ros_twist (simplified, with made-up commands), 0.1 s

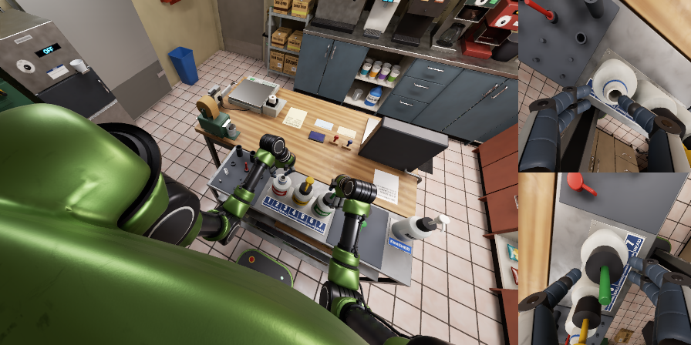R 525 -117 186, 0 0 -100, -92 -40 0, 66, tips 0 -42 145, 12 42 146, -12 40 147. L 515 144 197, -2 6 -100, 50 -86 -7, 38, tips 0 28 145, 12 -27 146, -12 -27 146. Base. Camera 93 32 933, 44 24 -86, 48 -88 0

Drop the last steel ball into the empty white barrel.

right_twist: {linear: {x: -0.002, y: -0.003, z: 0.152}, angular: {x: 0.01, y: 0.00, z: 0.17}}
right_gripper: {position: 0.067}
right_thumb: {thumb_x: 0.000, thumb_y: 0.000, thumb_z: 0.000}
right_index: {index_x: 0.000, index_y: 0.000, index_z: 0.000}
right_middle: {middle_x: 0.000, middle_y: 0.000, middle_z: 0.000}
left_twist: {linear: {x: -0.074, y: 0.205, z: -0.057}, angular: {x: 0.00, y: 0.00, z: 0.00}}
left_gripper: {position: 0.039}
left_thumb: {thumb_x: 0.000, thumb_y: 0.000, thumb_z: 0.000}
left_index: {index_x: 0.000, index_y: 0.000, index_z: 0.000}
left_middle: {middle_x: 0.000, middle_y: 0.000, middle_z: 0.000}
cmd_vel: {linear: {x: 0.000, y: 0.000}, angular: {z: 0.00}}
